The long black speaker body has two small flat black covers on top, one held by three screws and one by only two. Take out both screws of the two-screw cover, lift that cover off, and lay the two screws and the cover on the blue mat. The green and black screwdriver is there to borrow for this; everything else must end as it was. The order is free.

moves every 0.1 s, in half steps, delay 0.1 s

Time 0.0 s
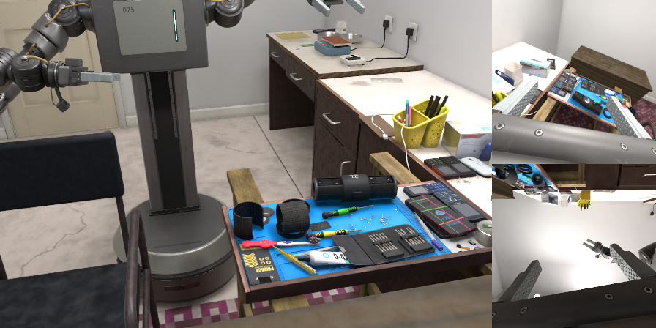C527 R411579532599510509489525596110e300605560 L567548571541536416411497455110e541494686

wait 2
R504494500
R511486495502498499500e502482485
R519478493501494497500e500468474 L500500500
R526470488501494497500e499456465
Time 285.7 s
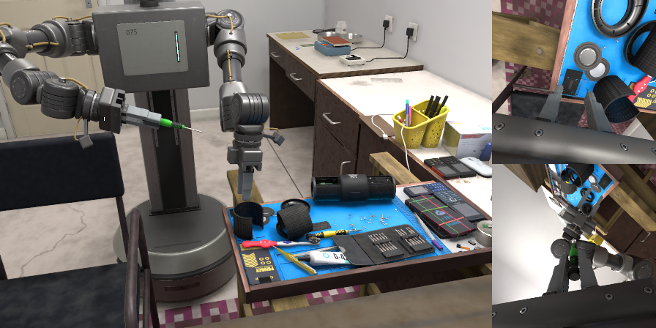C527 R448594482595532508470576557016e336555526 L493640481490597479526482405036e487618560

R571586481521488522500 L472440516461484506500
R571580485519490519500 L468442516464484507500
R570570491514494515500 L463440516464482507500
R565556498509496511500 L465440515463484505500
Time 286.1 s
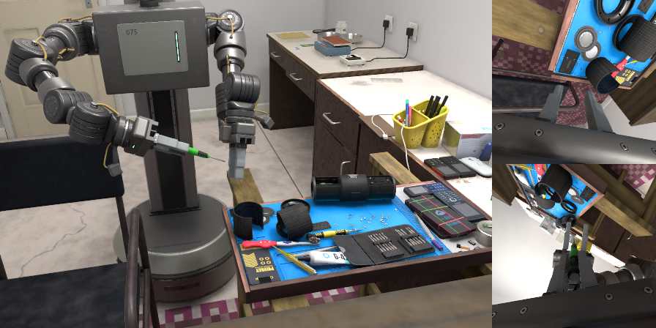C527 R462610479588542521455563564016e361566523 L487628483490588454537460416036e486628567

R558542506 L466442517463484505500
R549530509 L472450516468486506500
R535520506 L479462511477490505500
R521512503 L486478504485494502500
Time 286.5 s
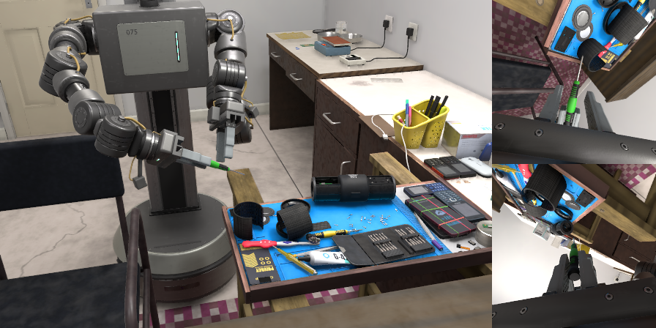C527 R473618480586545523452559565016e379575527 L481618487494574434547443432036e486634572

R510506501 L492496495
L493512485
L492520477
L493524474
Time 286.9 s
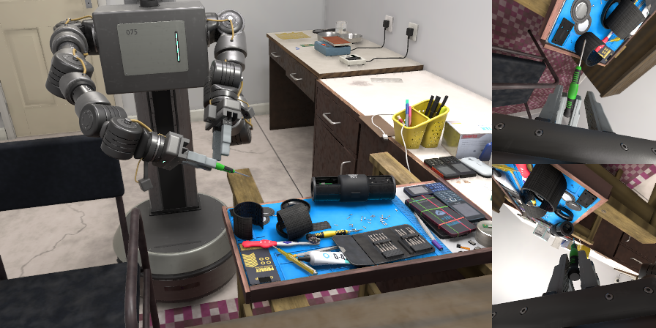C527 R475619480586545523452559565016e382576528 L479617485495571430548441436036e485636573

L496520479
L496512486
hold
L499500498
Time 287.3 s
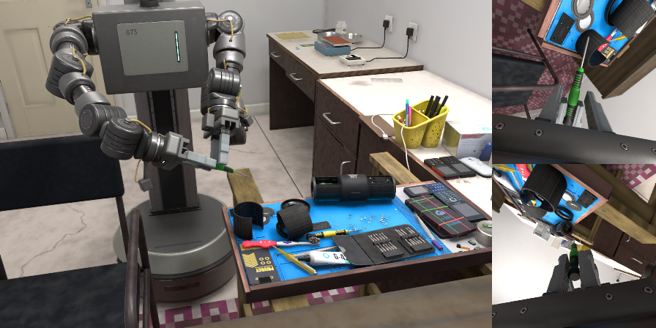C527 R475619480586545523452559565016e382576528 L478621481494571430548441435036e482636573

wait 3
L501500502500500500464
hold
hold
L500498500
hold
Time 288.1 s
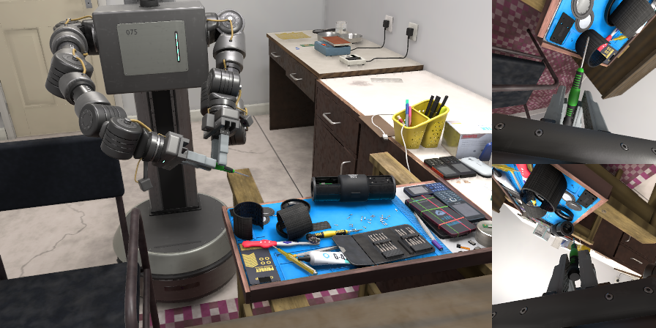C527 R475619480586545523452559565016e382576528 L478621481494571430548441436020e482636573

hold
hold
hold
R500500500500500500518
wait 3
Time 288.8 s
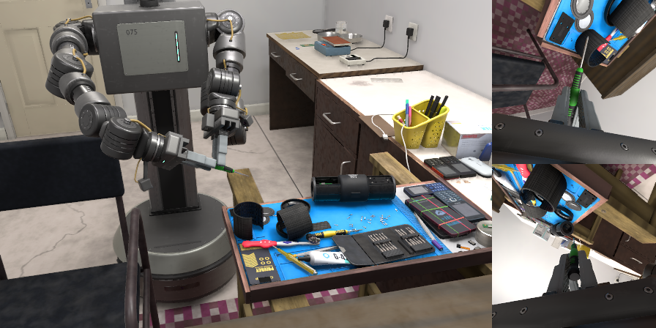C527 R475619480586545523452559565016e382576528 L478621481495571430548441436015e482635573

hold
hold
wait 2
R496496500
R487492499
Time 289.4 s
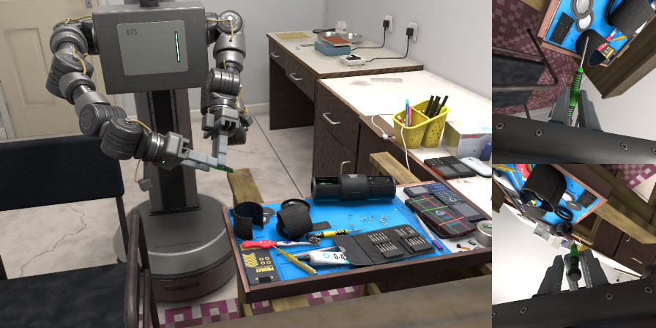C527 R475619480586545523452559565034e382576528 L478621481494571430548441436015e482635573

R474484493 L506500501502500499500
R456476488 L514504503505500497500
R441464486 L533508503508502495500
R429450481 L556512502516502492500
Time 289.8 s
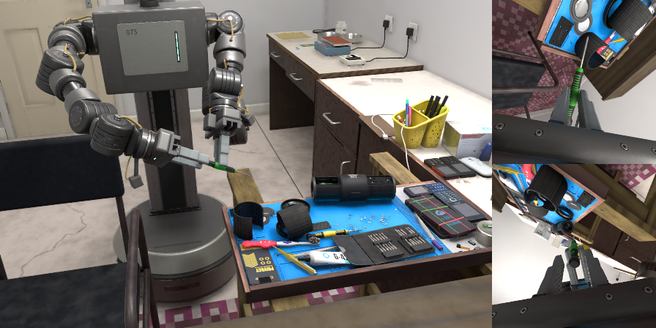C527 R469616479586545523452559565034e377574526 L480621482495573432547441434015e483635573

R424440482 L579514497521502489500
R424430482 L599516491525500487500
R432434486 L611518488525500487500
R449448490 L615516486526502486500
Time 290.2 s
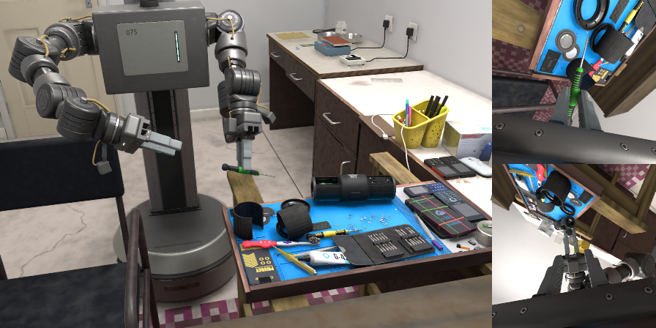C527 R455604475587545523452559565034e363565524 L496624481500582443542448426015e489631570

R468468494 L615516486527502487500
R486484497 L616514485526502486500
L616516485525502487500
L615514486525502487500
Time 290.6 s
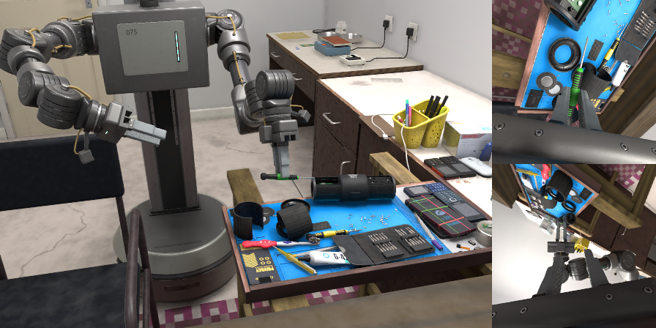C527 R449598474586545523452559565034e357559524 L519628478507591459537459416015e499621564

R500500500 L616512485525500487500
L616512485526500486500
L606516487524502485500
L588522489519502488500e530408476
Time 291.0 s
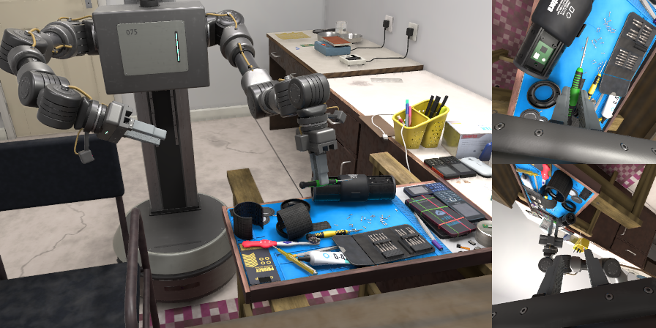C527 R449598473586545523452559565034e357560524 L542631475515596476533472410015e510606558

L564534492513500491500e515424483
L537544498e505458490
L516552499502500496500
L504554500
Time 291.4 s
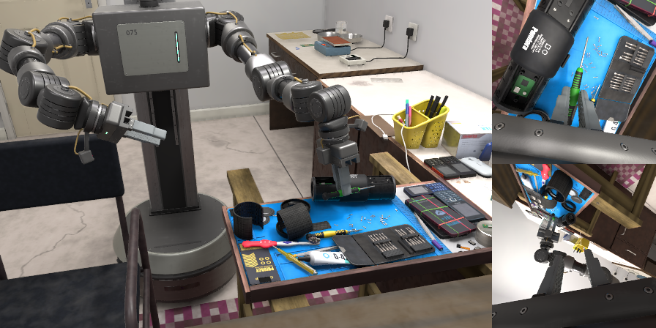C527 R449598473586545523452559565034e357560524 L553638474520597484532479408015e514591555

L501552502
L499544503
L499534503
L498526501
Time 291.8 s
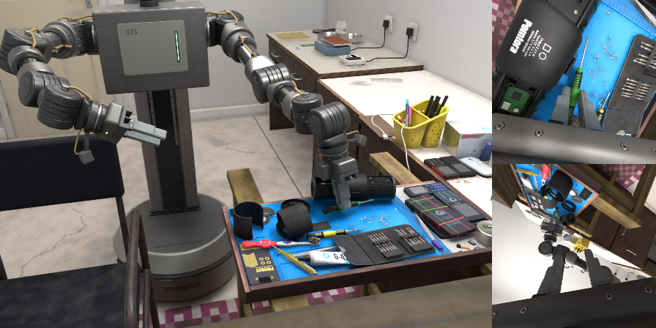C527 R449598473586545523452559565034e358560524 L554648474520597484531478408015e514593555

L498516501
L498510501
L500504500
hold
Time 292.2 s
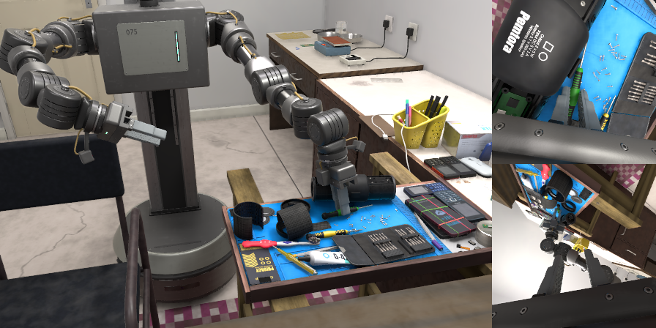C527 R449598473586545523452559565034e358560524 L553651475520597484531478408015e514594555

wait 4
R500500500
hold
hold
hold
L500502500500500500510
R500500500 L500502500500500500505
hold
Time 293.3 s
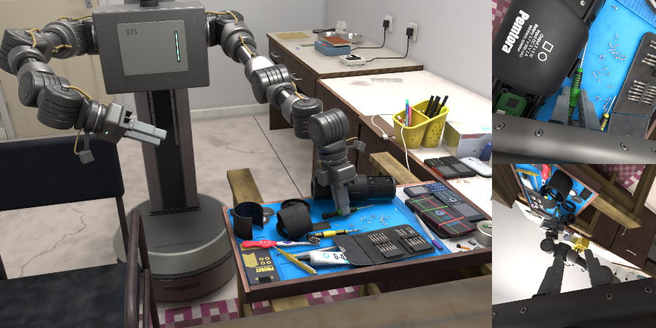C527 R449598473586545523452559565034e358560524 L553651475520597484531478407015e514593555

hold
hold
hold
hold
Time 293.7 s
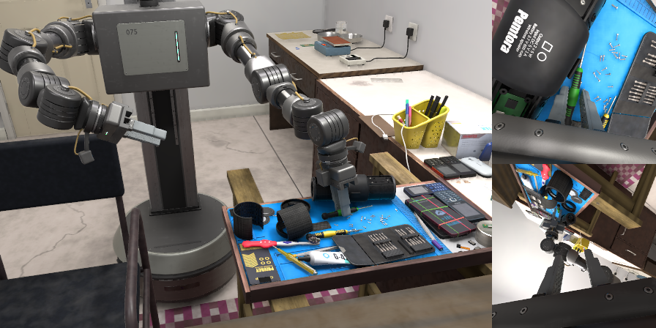C527 R449598473586545523452559565034e358560524 L553651474520597484531478407020e514593555

L500494500
L501488502
L501476502
L499464503
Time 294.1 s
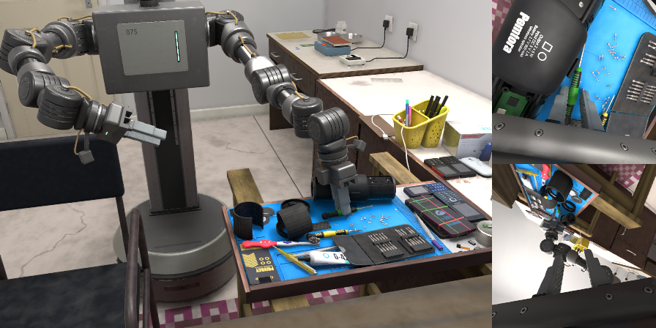C527 R449598473586545523452559565034e358560524 L554650475520597484531478407020e514594555

L498446501
L498432504499500498500
L496420512493500497500
L492418524490500495500
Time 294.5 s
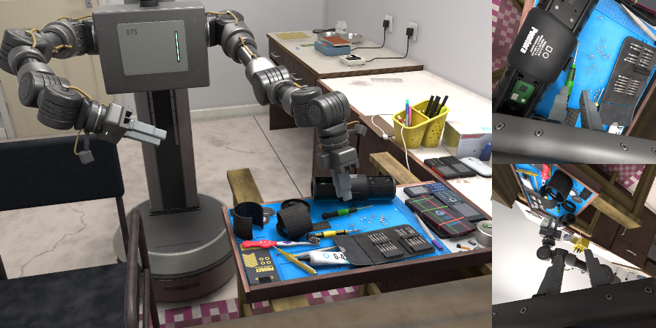C527 R449598473586545523452559565034e358560524 L553638475521596483531477408020e515595556

R500500500 L484424539481500493500
L480426551474500488500
L476430558470500486500
L475430561468500487500e532566553
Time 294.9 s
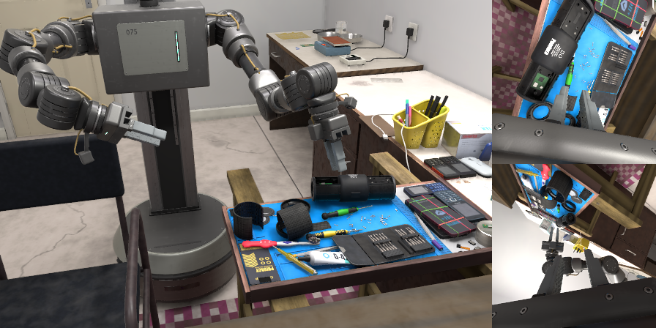C527 R449598473586545523452559565034e358560524 L550623483527591470529462412020e517609563

L477444550475500490500
L484462534481500493500
L492480517
hold
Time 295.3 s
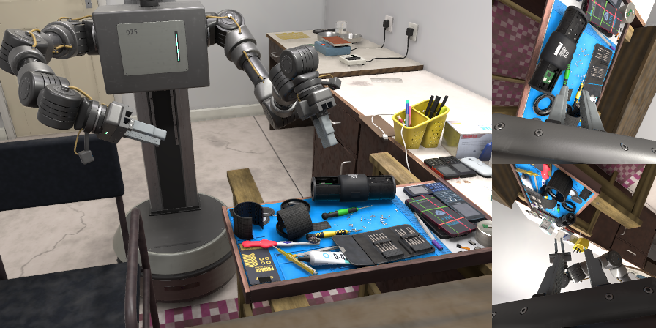C527 R449598473586545523452559565034e358560524 L546613492533583455526447420020e523619572

L499498503
L501500502
hold
hold
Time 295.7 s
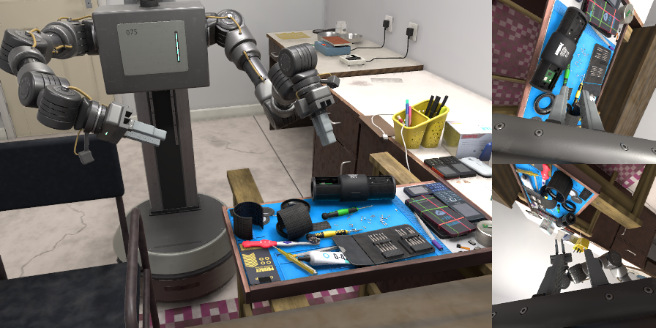C527 R449598473586545523452559565034e358560524 L546613492533583455526447420020e523619572

hold
hold
hold
hold
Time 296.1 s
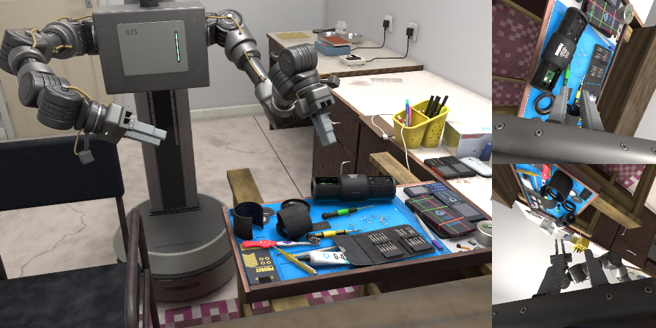C527 R449598473586545523452559565034e358560524 L546613492533583455526447420020e523619572

done
